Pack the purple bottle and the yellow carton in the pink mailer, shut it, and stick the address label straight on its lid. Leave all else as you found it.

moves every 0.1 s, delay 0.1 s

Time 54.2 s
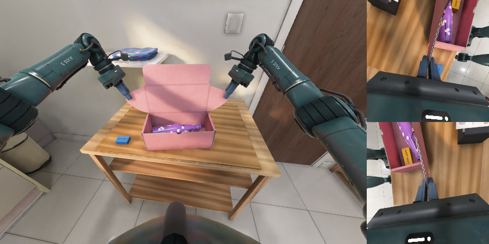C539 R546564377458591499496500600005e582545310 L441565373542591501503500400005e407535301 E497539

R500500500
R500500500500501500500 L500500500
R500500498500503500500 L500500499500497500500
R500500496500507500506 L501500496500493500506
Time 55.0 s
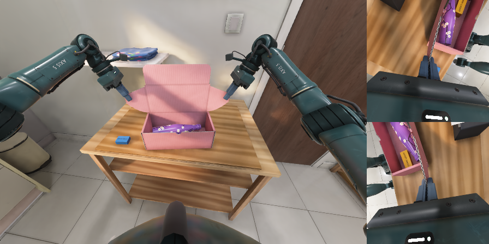C539 R546564374458591506513500599002e589549307 L441565371541591508519500402002e399537297 E497539

R495499487500519501500 L506500488500481500500
R494499488500519501500 L506500488500481500500
R493499488500519500500 L507500488500481500500
R492499489500519500500 L508500488500481500500
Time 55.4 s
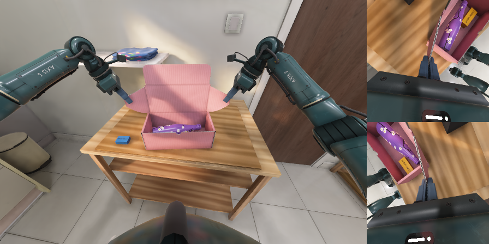C539 R545564368462591519544500590002e597555301 L443565365537591522550501413002e389539290 E497539

R492499489501519500500 L509500489500481500500
R491499489501519501500 L510500490501481500500
R490499490501519501500 L511501490501481500500
R489499491501519501500 L511501491501481499500
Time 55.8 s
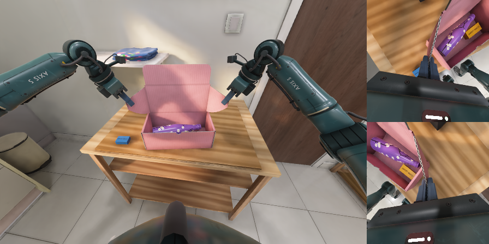C539 R542564364468590529565499576002e599557300 L446565361530590531570501429002e387539287 E497539

R489499491501519501500e495505502 L512501492501482499500
R488500491501519501500 L512501492501482500500
R488500492502518501500 L513501493502482500500
R487500493502518501500 L513501493502482499500
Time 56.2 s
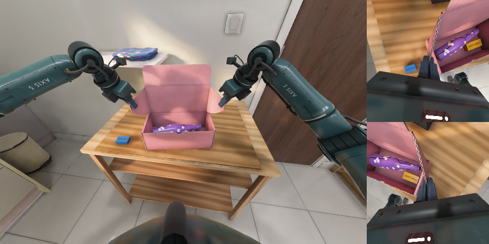C539 R538564360477590538585498553002e598559300 L450566357520589540588501452002e386538287 E497539

R487500494502518501500e495494505 L514501494502482499500
R486501494502518502500e494491506 L514502495503482499500
R486501495503518502500e495488506 L514502496503482499500
R486501495503518502500e493488507 L514503496504482499500
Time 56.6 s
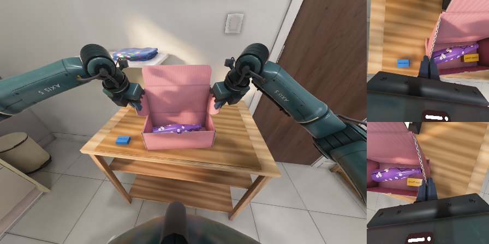C539 R533565357488588547596498527002e596557302 L455566355509588547598501479002e389537289 E497539

R486502496505517502500e492489507 L514504496505483498500
R487504495507515502500e494492505 L513506496507485499500
R491508494511509502500e502500499 L509510494512491500500
R496511492516502502500 L505514492517498500500
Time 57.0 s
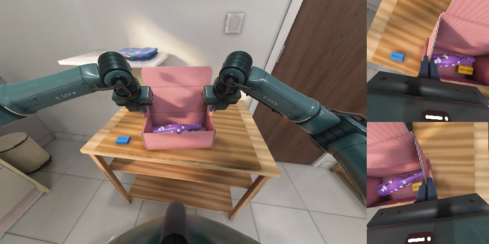C539 R528567355501582557600500498002e594554304 L460568353496583556600499508003e394537293 E497539

R498514491519499501500 L502517492519501501500
R498513492518498501500 L502516493518502501500
R497511494514498500500e507509492 L502514495513502501500e495510496
R497507496509498500500e506508494 L502510496509501501500e498505499
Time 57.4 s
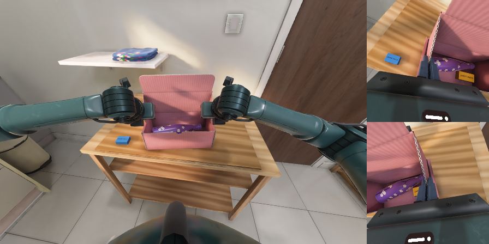C539 R528573352501567574600502497002e599559300 L461574350495567574600497509003e391542291 E497539

R497503499505498500500 L502506498504501501500e500503500
hold
hold
hold
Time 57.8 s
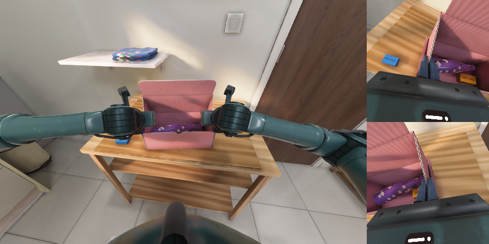C539 R528575351501560580600503497002e600561298 L461575349495560580600497509003e390543290 E497539

R498497500500498499522
R498496499
R499495499
R500495499500499500500
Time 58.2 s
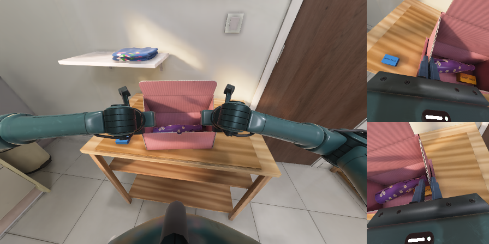C539 R528574351500560580600502498020e600560298 L461576349495560580600497508002e390543290 E497539

R500490496
R501482492500499500515
R499469486500495498500
R499460482500491496500
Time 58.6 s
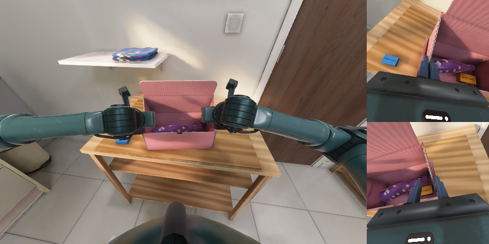C539 R527566347498560580600502502039e600557299 L461576349496560580600497508002e390543290 E497539

R498460482500487495500
R497465485500484494500
R495468487500482493500
R495469488499482493500
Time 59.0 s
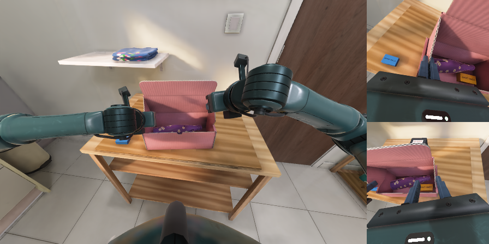C539 R526552341487561578598494520039e602550299 L461576349496560580600497508002e390543290 E497539

R494471490499482493500
R493474493500482493534
R490477497500482494500
R489479500500482494500
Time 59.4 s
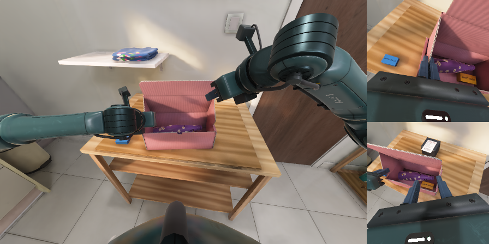C539 R523540337474564573588485545047e603543299 L461576349496560580600497508002e390543290 E497539

R487481502500482493500
R486483504500482493500
R484486507499482494500
R484487509499482494500
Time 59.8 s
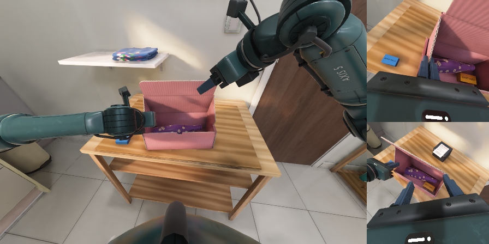C539 R517532338461568562568477569073e600538301 L461576349496560580600497508002e390543290 E497539

R484488510500483493500
R483489510500482493500
R483490511500482493500
R483491512500482494500
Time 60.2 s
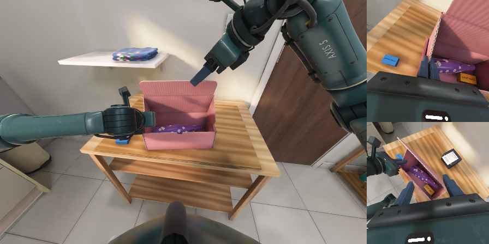C539 R511527342454572551548472583073e595536304 L461576349496560580600497508002e390543290 E497539

R483492514500483494500
R483495517500483494500
R482500523500484494500
R482504529500485494500
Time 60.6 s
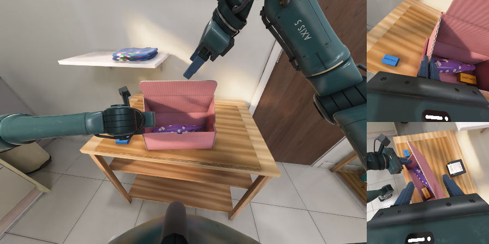C539 R503524348449577538523470592073e586533308 L461576349496560580600497508002e390543291 E497539

R482508534501487495500
R484513536501489495500
R486520529499490496500
R488525518496492497500
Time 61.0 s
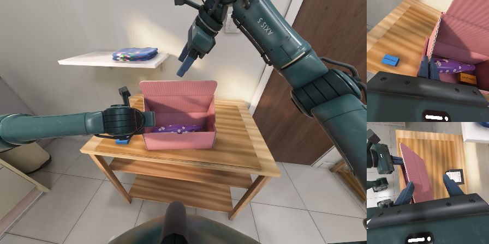C539 R496528362449581528503469595073e574531312 L461576349496560580600497508002e390543290 E497539

R494526501492496498500
R499525487489499499500
R501524483488500500500
R501526485487500500500
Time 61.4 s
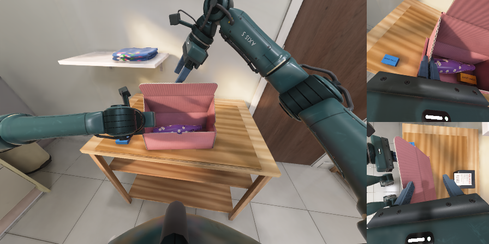C539 R494539360449585513497483599073e570535314 L461576349496560580600497508003e390544291 E497539

R501530489486500499500
R501533492486500498500
R501534497487500498500
R501533501487500499500
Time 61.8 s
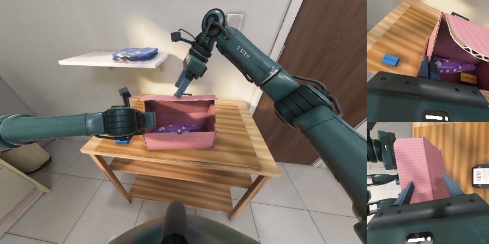C539 R494550356450586494496504600074e568541314 L461576349496560580600497508002e390544291 E497539

R501532505487501499500
R501531508488501498500
R501526509490500498500
R500521508493500499500
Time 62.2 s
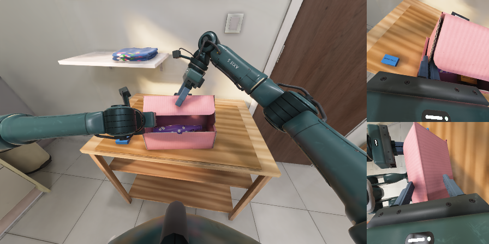C539 R494560358450584480497521598074e564544315 L461576349496560580600497507002e390544291 E497539

R500513505496500499500
hold
hold
hold
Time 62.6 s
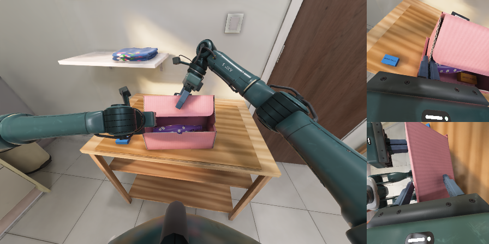C539 R494563360451583474496527596074e560544315 L461576349496561579600497507002e390543291 E497539

L500500499500500500516
L500500498
L500500496
L500500494500501500500
L501501484500505500500
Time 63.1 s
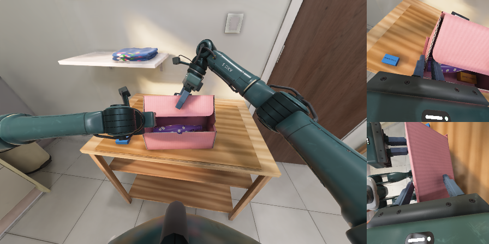C539 R494563360451583475496527596074e560544315 L461576348496560580600497507018e390543290 E497539

L501501474500510500500
L495501475500513500500
L489500482500516500500
L482501489500518500500
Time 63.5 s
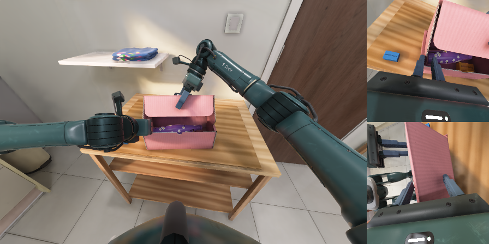C539 R494563360451583475496527596074e560544315 L460576339508560579600497492018e380544280 E497539

R501503502502501500500 L478501495499518499517
R501504501504501500500 L477500502498515496500
R501505499506500500500 L478499509496511492500
R500506498507500500500 L482497522495504487500
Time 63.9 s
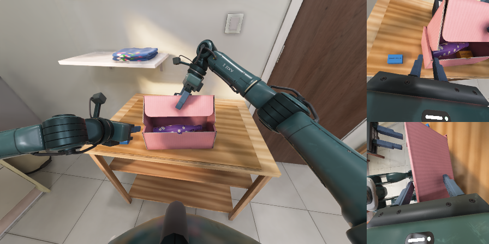C539 R494564359450584477496524597074e562545315 L451576338528561574595494469035e369543260 E497539

R500506497509501500500 L489495535494499484500e500496501
R501507497509501500500 L494497544493497483500e506497516
R501508496509500500500 L496498547493496482500
R501508496509500500500 L497500545493496482500
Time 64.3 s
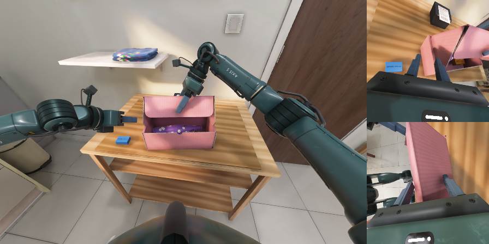C539 R494566358450586486497514599074e567548314 L447575350540560569591472470035e369542262 E497539

R501508496509500500500 L499501543493497482500
R501508496509500500500 L500503540494498482500
R501508496509500500500 L500504537495498481500
R501509496508500500500 L502505534495497481500
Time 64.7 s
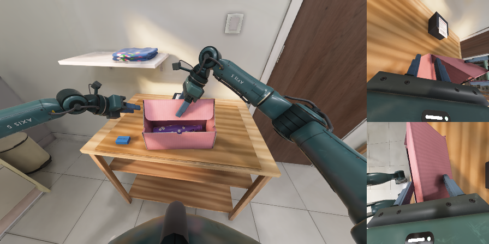C539 R494568356450586497497501600074e573551312 L446575368553554565582447478035e374545271 E497539

R501509496508500500500 L504505532494497481500
R501509497508500500500 L506505530494498482500
R501509497508500500500 L508505530494498482500
R501509497508500500500 L512504530495497482500
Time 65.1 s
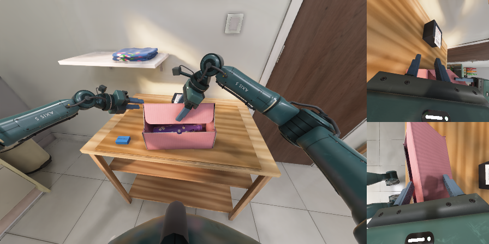C539 R494570355449586508497488599074e578554311 L448576382564543563564425486035e381553280 E497539

R501509497508500500500 L515503532495496481500
R501510498508500500500 L517501535494496482500
R501509498508500500500 L519500536494497483500
R501509498507500500500 L517499530496497487500
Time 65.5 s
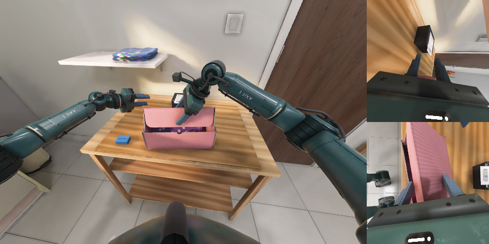C539 R494573354449584519497476597074e582557309 L454578396572530563542409495035e393562289 E497539

R501507499506500500500 L511501521497497491500
R501505500 L505500511
hold
R500503501500500500500 L499500501500500500500
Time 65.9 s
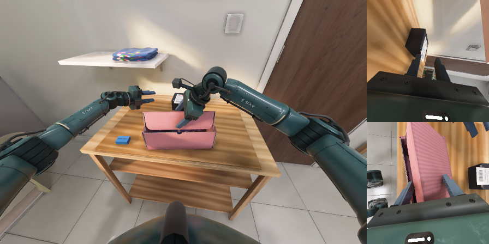C539 R494575353449582526497468595074e585558307 L459577405574522564528404501035e404564296 E497539

hold
hold
hold
hold
L499501501
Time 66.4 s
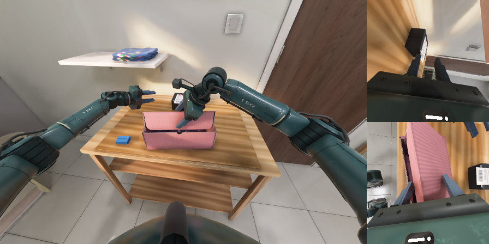C539 R494575353449582527497467594074e585559307 L459577405574522564528404501035e404564296 E497539

hold
hold
hold
R501503501497500500500
R502503500495501500500
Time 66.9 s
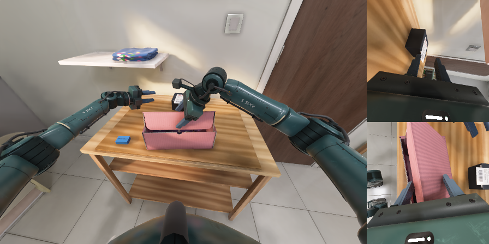C539 R494575353449582526497468595074e585558308 L459577405574522564528404501035e404564297 E497539

R503504500493502499500
R504505500491502499500
R505505500490502499500
R505506499490502499500
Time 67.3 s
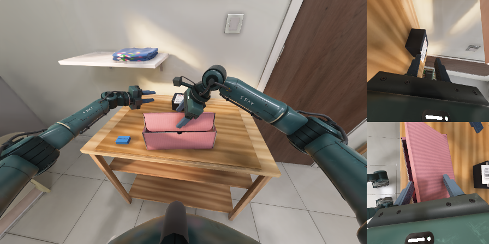C539 R495575353449584519498476597074e584558308 L459577405574522564528404501035e404564297 E497539

R503506498491501499500
R502506497491501499500
R502506497490501499500
R501506497490501499500
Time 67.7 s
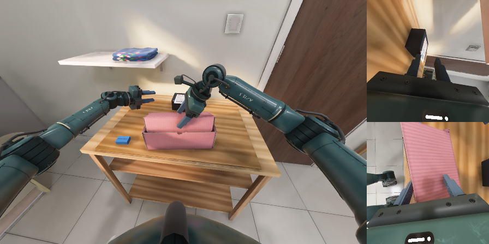C539 R495576352449585511499487599074e582558309 L459577405574522564528404501035e404564297 E497539

R501507497490500499500
R501508496489500499500
R501507496489500499500
R501507495490501498500
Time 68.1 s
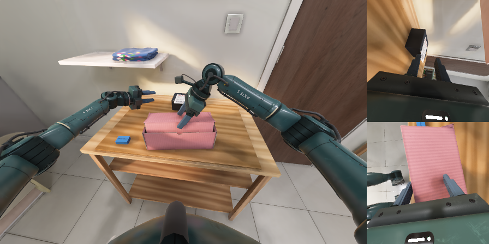C539 R495577350449586499499500600075e580558309 L459577405574522564528404501035e404564297 E497539

R500508495490501498500
R500510495491500499500
R500512496492500499500
R500513498
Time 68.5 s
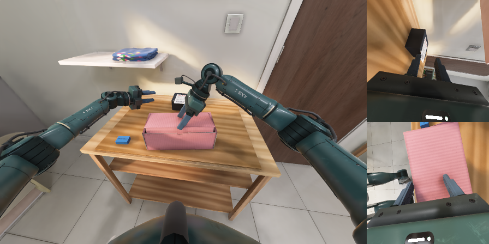C539 R495578349450586492499508600075e578558310 L459577405574522564528404501035e404564297 E497539

R500512498
R500507499
hold
hold
hold
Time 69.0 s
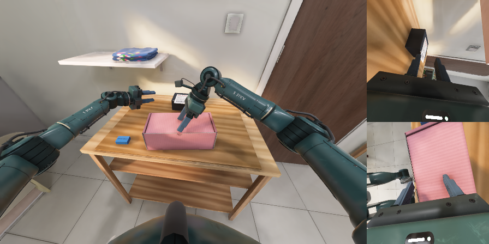C539 R495581349450586490500511599073e578559310 L459577405574522564528404501035e404564296 E497539

R500504499
R500505499499500500500
R500507499
R500508499
R500510499
